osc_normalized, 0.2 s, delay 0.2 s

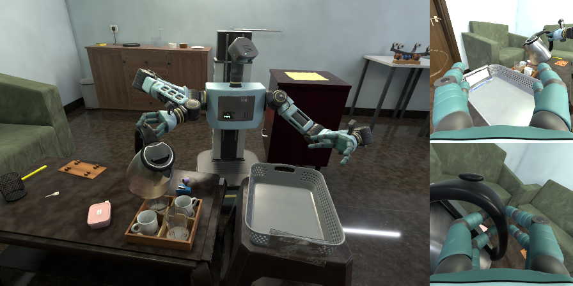R 507 -416 750, 52 -84 -15, -73 -53 44, 14, tips 17 -18 131, 19 12 130, -19 18 130, -19 -11 130. L 603 254 707, 46 -89 0, -89 -46 0, 112, tips 19 66 131, 19 -66 131, -19 -66 131, -19 66 131. Base. Camera 1295 -216 1117, -88 8 -47, 8 100 2

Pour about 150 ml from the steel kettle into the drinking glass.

[0.079, 0.049, 0.020, -0.122, 0.193, 0.013, 1.00, 0.000, 0.000, 0.000, -0.006, 0.000, 0.000, 0.000, 0.000, 0.000, 0.000, 0.004, -0.006, 0.000, 0.000, 0.000, 0.000, 0.000, 0.000, -1.00, 0.000, 0.000, 0.000, 0.000, 0.000, 0.000, 0.000, 0.000, 0.000, 0.000, 0.000, 0.000, 0.000, 0.000, 0.000]
